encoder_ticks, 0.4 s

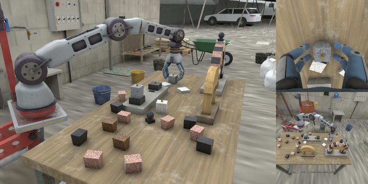R joints 6 64 39 0 77 57, 1074 -79 40, 0 0 -100, 45 -89 0, 64, tips 18 -40 147, 18 40 147, -18 40 146, -18 -40 146. Torso joints 346. Base. Camera 174 -1028 423, 52 78 -35, 83 -56 0
2115,2777,2491,2051,2924,2701,64,18,-40,147,18,40,147,-18,40,146,-18,-40,146,346,0,0,2048

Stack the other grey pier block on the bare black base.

2115,2776,2491,2051,2923,2701,50,18,-31,147,18,32,147,-18,31,146,-18,-32,146,346,0,0,2048
